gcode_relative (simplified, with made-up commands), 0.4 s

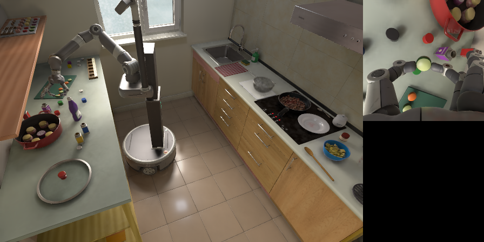R 645 184 107, 10 47 -88, 82 47 34, 32, tips 0 -28 158, 30 108 169, 0 27 160, -30 107 170. Base. Camera -294 1589 1122, -3 -73 -68, -100 4 0

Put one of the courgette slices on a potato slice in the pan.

G91 G1 X-23.7 Y90.1 Z13.0 A0.9 B-2.5 C9.3 S16.5
M100 (index) 0.0 0.0 -1.1
